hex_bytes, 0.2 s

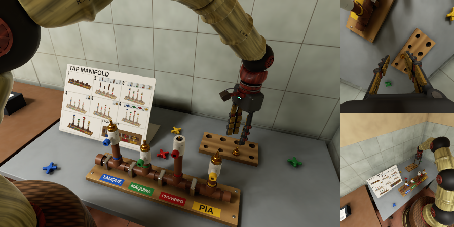R 244 490 588, -1 100 -1, -30 1 95, 48. Base. Camera 638, 1 57 82, 100 -2 0

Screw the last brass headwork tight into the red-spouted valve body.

6F08BA92E80F80B5FFA2B800800800
